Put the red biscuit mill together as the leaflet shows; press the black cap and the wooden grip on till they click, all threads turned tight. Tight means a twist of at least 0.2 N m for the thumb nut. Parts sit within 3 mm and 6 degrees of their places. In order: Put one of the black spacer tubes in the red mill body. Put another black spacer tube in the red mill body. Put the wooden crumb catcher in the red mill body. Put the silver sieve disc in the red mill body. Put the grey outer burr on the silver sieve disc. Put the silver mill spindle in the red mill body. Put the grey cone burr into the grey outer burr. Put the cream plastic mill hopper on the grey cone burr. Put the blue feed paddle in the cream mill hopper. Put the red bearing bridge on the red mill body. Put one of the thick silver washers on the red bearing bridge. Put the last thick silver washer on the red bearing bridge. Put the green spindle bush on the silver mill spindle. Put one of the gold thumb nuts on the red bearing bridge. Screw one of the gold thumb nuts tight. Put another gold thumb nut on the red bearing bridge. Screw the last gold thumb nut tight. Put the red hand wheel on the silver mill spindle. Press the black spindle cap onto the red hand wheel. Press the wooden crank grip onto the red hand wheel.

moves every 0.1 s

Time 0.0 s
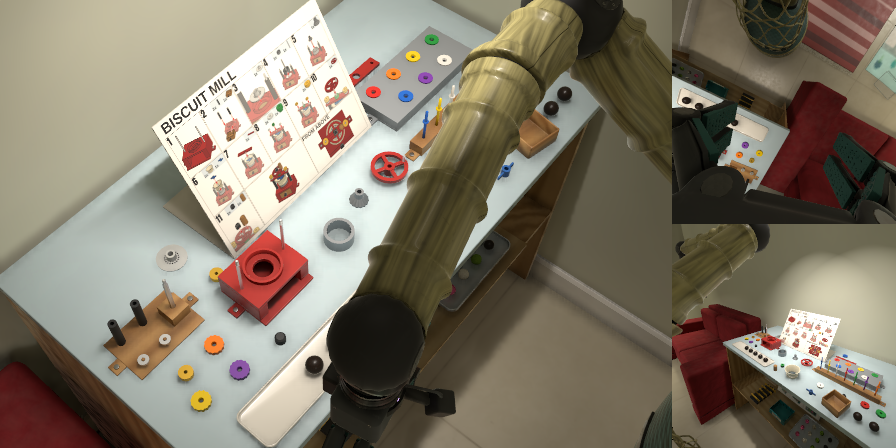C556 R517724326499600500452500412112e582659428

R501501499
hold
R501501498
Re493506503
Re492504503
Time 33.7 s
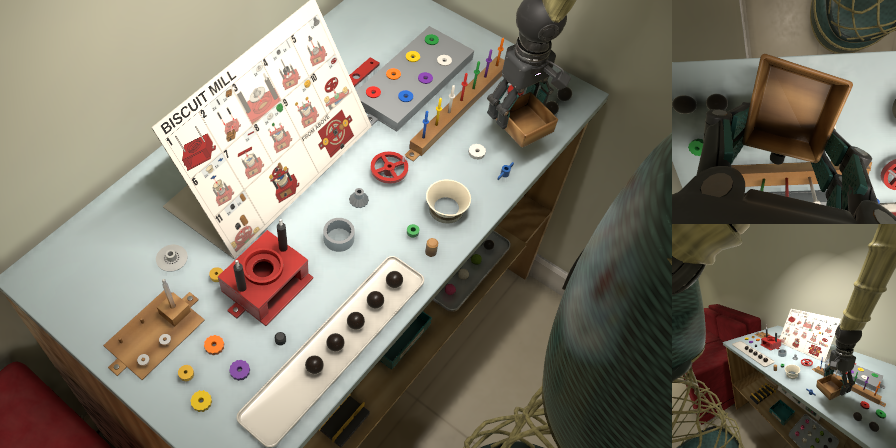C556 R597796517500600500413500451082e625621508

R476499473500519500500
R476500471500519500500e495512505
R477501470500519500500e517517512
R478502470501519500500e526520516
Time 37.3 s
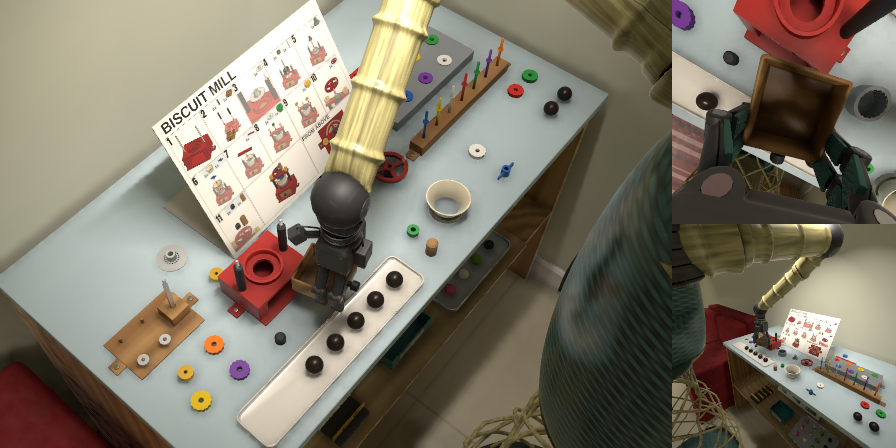C556 R509796417501600500544500590082e553659491

R480502476500518501500
R483506478500516501500
R487510483500513501500
R494518490500507501500
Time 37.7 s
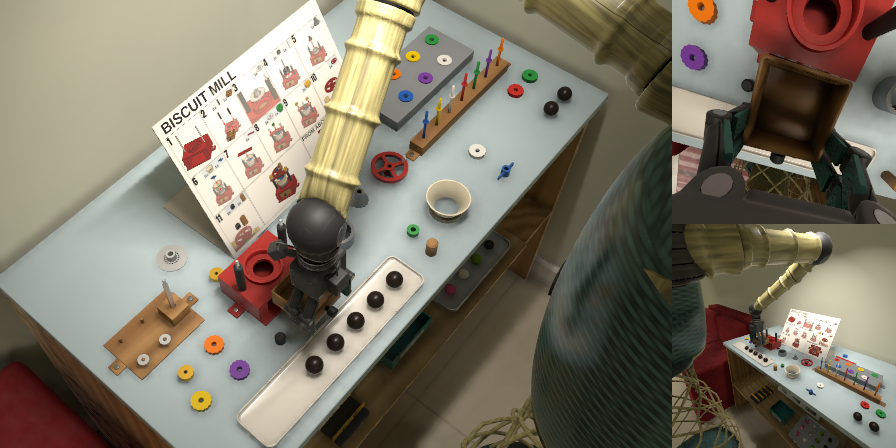C556 R501800408501600500563500578082e546665486

R500522497
R506515500
hold
hold
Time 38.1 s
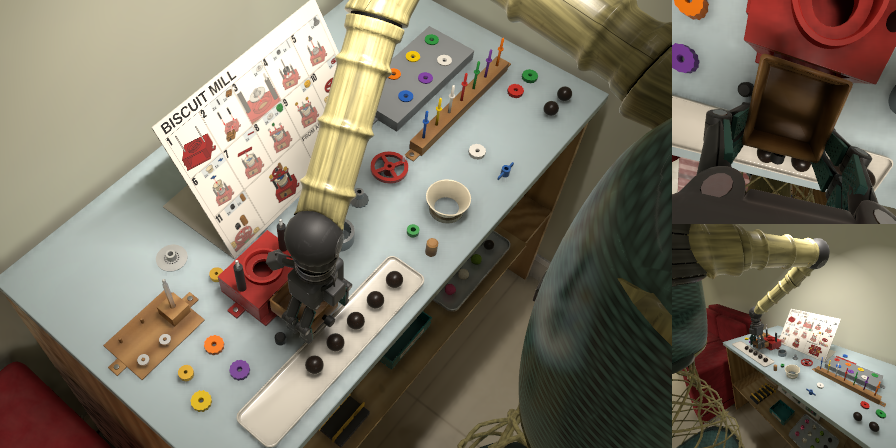C556 R501805408500600499563501578082e546668488

hold
hold
hold
R495503496
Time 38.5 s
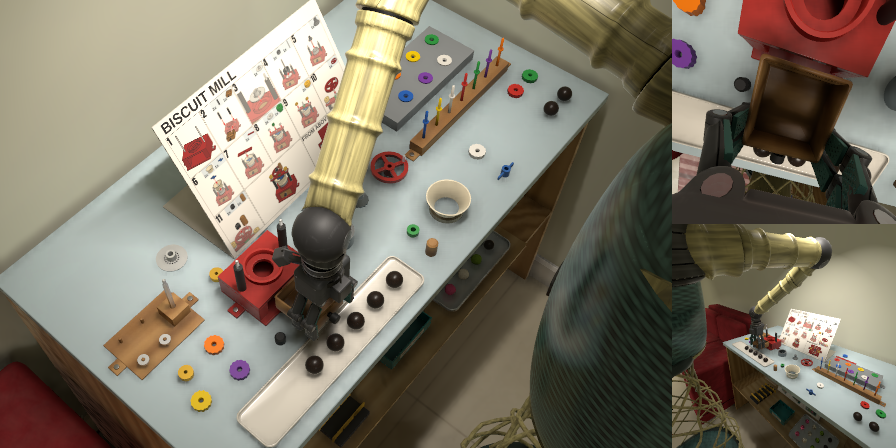C556 R502805409499600499563501578082e546668487

hold
hold
hold
hold
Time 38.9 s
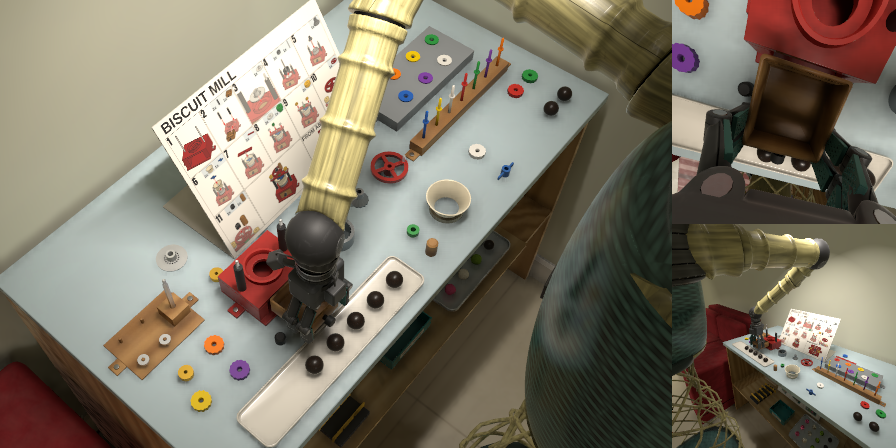C556 R500806408500600499563500578082e545669486

hold
hold
hold
hold
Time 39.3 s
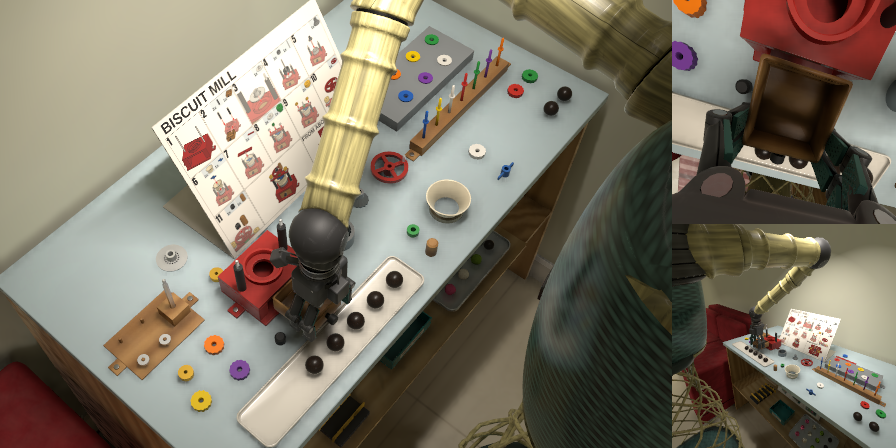C556 R502805409500600499563501578082e547668488

hold
hold
hold
R499501497
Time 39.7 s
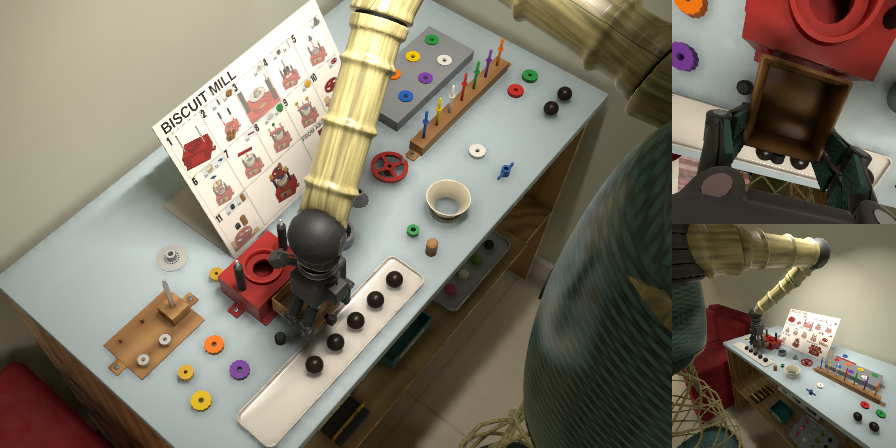C556 R501806408500600499563501578082e546668487

R499501497
hold
hold
hold
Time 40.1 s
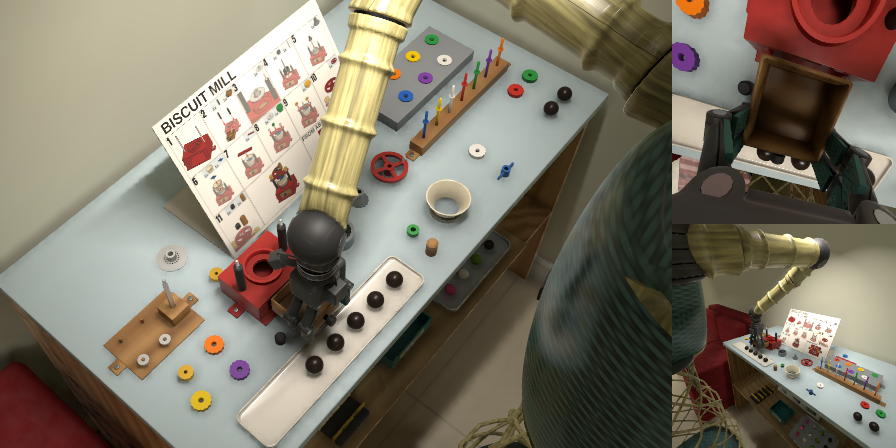C556 R501805408500600499563501578082e546668487

hold
hold
hold
hold
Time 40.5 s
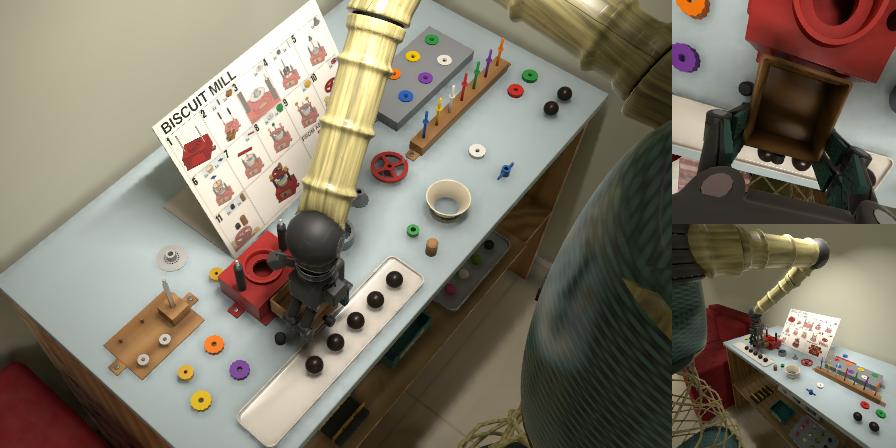C556 R501806408500600499563501578082e546668487

hold
hold
hold
R502501499
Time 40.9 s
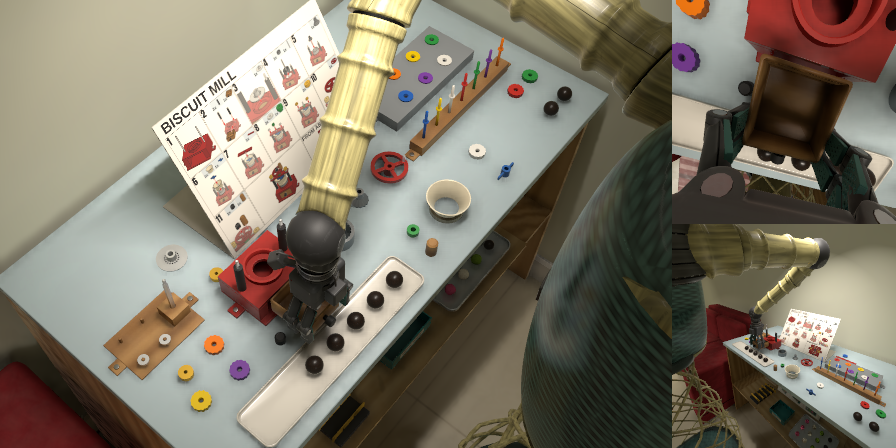C556 R501806408500600499563501578082e546668487

R503500500
hold
hold
hold
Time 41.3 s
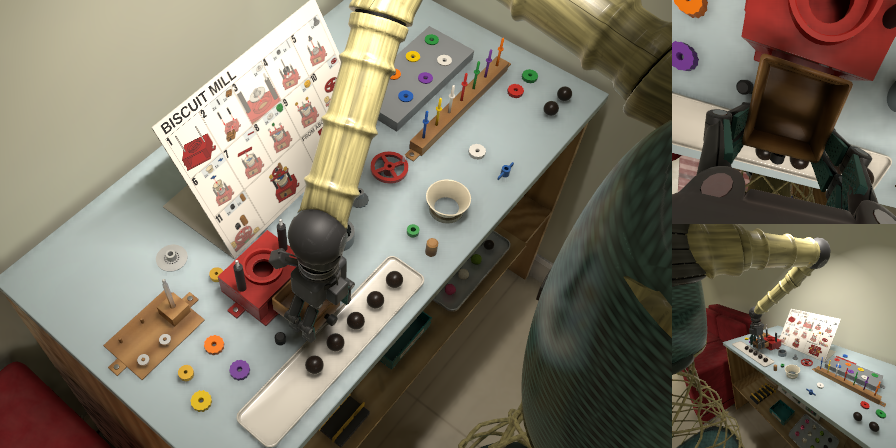C556 R501805408500600499563501578082e547668488

hold
hold
hold
R500505499498501497500
R499509499496502494500
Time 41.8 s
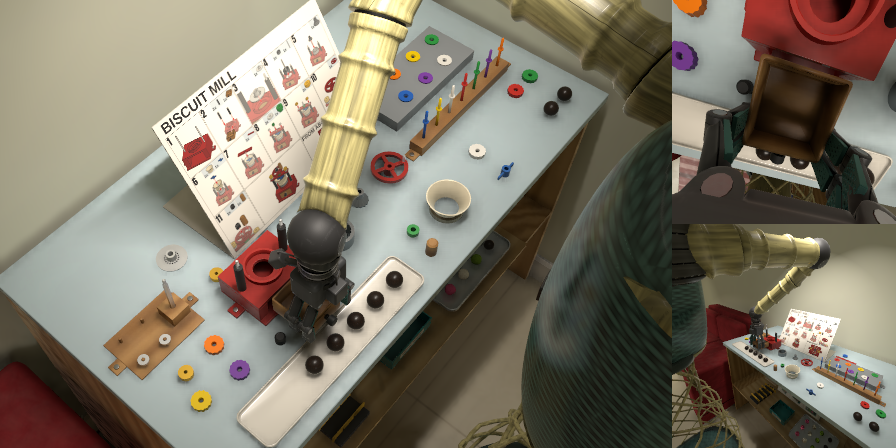C556 R501806408502600498563500577082e547669488

R498510500495501494500
R499508500495500495500
R499505500
R499503500
